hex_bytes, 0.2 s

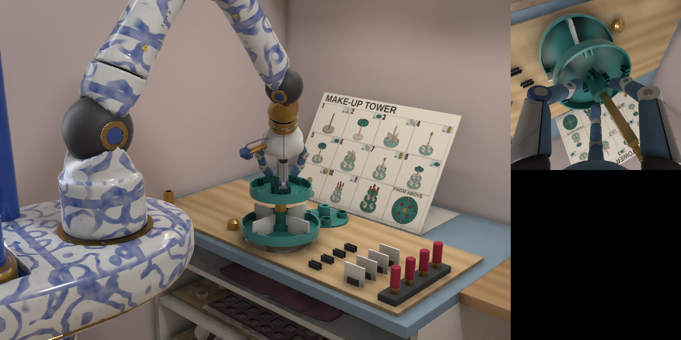R 57 461 1382, 1 89 46, -1 -46 89, 47, tips 0 -31 146, 27 15 147, -27 16 147. Camera 626, 0 31 95, 100 0 0

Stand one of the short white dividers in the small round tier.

7817006C28A47D190ABF98008138007FB7FE7F48117F27F6
